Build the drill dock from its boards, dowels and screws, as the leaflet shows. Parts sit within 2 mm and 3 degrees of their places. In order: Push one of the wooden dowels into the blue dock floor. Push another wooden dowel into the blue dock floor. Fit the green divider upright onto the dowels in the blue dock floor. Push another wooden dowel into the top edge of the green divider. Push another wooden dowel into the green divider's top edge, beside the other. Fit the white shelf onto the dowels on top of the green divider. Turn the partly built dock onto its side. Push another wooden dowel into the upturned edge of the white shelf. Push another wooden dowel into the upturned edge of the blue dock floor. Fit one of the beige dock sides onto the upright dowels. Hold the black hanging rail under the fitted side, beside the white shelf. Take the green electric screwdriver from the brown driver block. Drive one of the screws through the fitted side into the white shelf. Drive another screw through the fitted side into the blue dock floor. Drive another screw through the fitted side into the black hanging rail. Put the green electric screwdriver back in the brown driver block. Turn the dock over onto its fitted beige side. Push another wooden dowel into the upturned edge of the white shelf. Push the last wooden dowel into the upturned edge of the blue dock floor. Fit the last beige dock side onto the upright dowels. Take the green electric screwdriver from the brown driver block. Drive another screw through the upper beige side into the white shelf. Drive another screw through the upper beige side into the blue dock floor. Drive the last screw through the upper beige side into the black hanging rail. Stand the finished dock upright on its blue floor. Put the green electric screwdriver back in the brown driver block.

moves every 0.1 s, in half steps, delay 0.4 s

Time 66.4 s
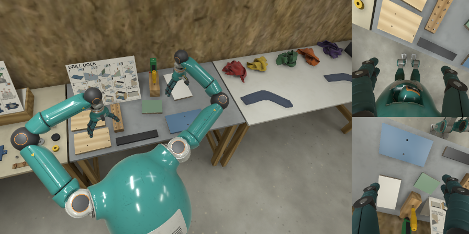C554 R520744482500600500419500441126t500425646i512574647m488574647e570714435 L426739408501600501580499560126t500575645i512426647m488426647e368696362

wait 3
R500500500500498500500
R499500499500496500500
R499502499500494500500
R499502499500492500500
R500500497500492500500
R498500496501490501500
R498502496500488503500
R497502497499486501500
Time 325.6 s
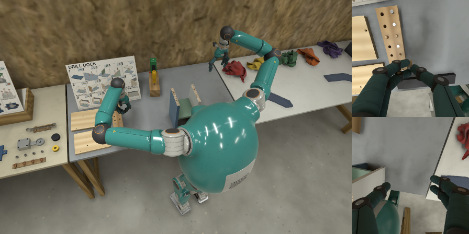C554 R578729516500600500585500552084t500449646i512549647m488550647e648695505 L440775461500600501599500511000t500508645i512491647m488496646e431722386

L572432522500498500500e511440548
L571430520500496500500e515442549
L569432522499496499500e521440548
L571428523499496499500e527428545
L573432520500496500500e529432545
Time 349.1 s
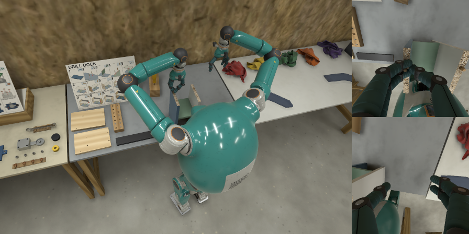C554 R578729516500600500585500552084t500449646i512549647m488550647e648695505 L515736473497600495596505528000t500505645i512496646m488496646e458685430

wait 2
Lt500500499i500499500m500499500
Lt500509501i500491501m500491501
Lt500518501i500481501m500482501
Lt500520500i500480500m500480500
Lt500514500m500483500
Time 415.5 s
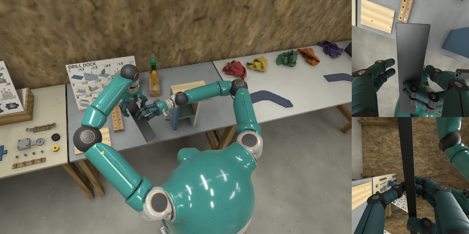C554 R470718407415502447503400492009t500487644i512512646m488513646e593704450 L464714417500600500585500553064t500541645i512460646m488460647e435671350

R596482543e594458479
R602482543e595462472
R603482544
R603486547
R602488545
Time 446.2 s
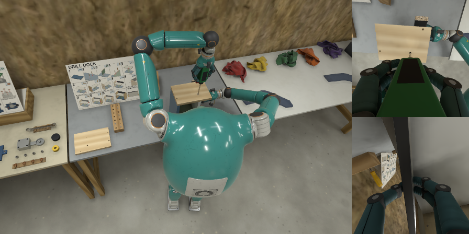C554 R549773491403498475524470408009t500485645i512511645m488511645e654739460 L548704466500600502596499529035t500526644i512474646m488475646e474654456

hold
L500530503
L499532501
hold
hold
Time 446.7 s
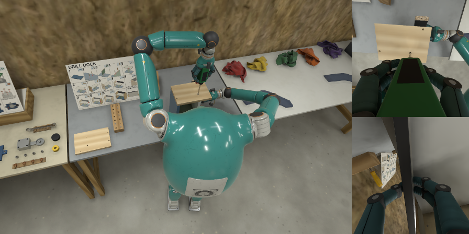C554 R549772491403498475524470408009t500485645i512511645m488511645e654739460 L548704466500600502596499529035t500526644i512474646m488475646e474654456

hold
L499532501
hold
hold
L500532503
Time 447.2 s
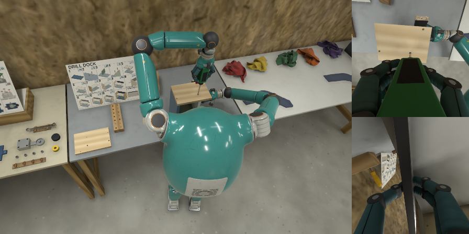C554 R549772491403498475524470408009t500485645i512511645m488511645e654739460 L548705466500600502596499529035t500526644i512474646m488475646e474654456

hold
L497532503
hold
L499532501
hold
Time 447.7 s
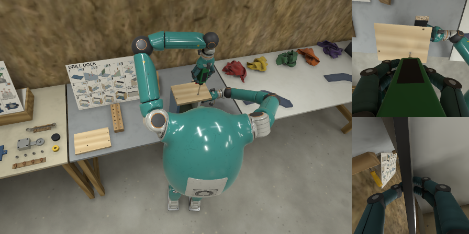C554 R549772491403498475524470408009t500485645i512511645m488511645e654739460 L548705466500600502595499530035t500526644i512474646m488475646e474654456

hold
L499532501
hold
hold
Rt500540471i500466479m500470483
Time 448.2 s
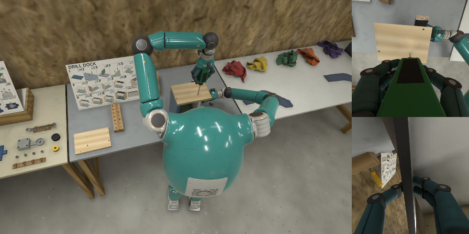C554 R549772491403498475524470408009t500485645i512511645m488511645e654739460 L548706466500600502595499530035t500526644i512474646m488475646e474654457

L499532501
hold
hold
hold
L499534501
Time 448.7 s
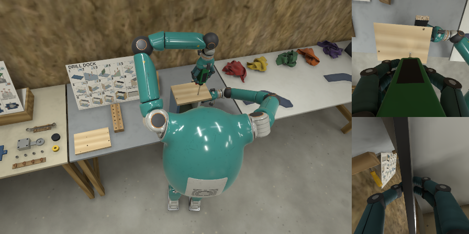C554 R549772491403498475524470408009t500485645i512511645m488511645e654739460 L548706466500600502595499530035t500526644i512474646m488475646e474654457

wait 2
L497506503
L495476503
L480440501
L459410498
L432420498
L408442501e432496466
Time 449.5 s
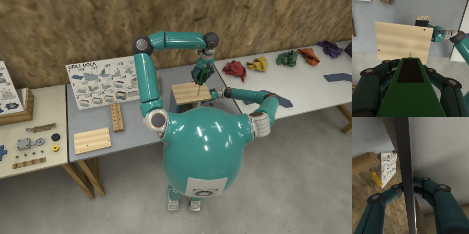C554 R549773491403498475524470408009t500486645i512511645m488512645e654739460 L548705466500600501595500530035t500527644i512474646m488475646e474654457

L393468506e417508464
L387486503e411518461
L385502502499502501500e411528461
L385514502e414538461
L388522502e417542455
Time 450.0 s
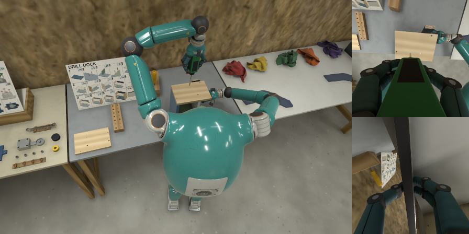C554 R549772491403498475524470408009t500486645i512511645m488512645e654738460 L531687466500600501596499528035t500526644i512474646m488475646e464651450

L391528502499500501500e423540448
L393540503e428546446
L394540502e436546443
L397546501499502501500e443544438
L398552503e450542436
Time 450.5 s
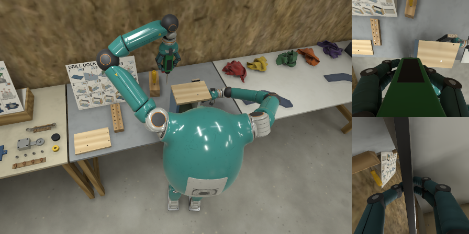C554 R549772491403498475524470408009t500486645i512511645m488512645e654738460 L499689467500600502596499527035t500526644i512474646m488475646e439659438

L402556501e457540434
L405560501e464536433
L408566501
L411570501
L415574502
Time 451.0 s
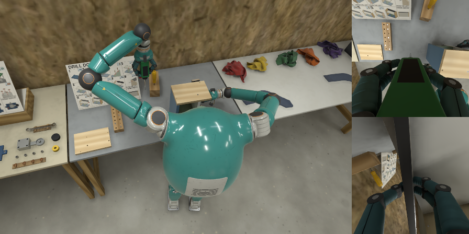C554 R549772491403498475524470408009t500486645i512511645m488512645e654738460 L470703468500600501596500527035t500526644i512474646m488475646e422672422

L418578502500500500500
L424584501
L431588502500502500500
L442594502
L452598500
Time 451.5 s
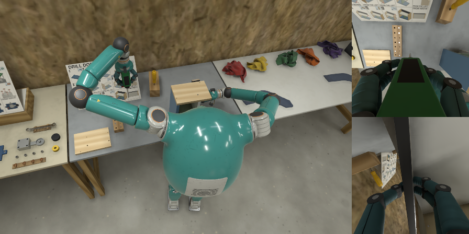C554 R549772491403498475524470408009t500486645i512511645m488512645e654738460 L445722468499600500596501527035t500526644i512474646m488475646e414680404

L466592499
L479582500
L492564500
L497544500
L500522500
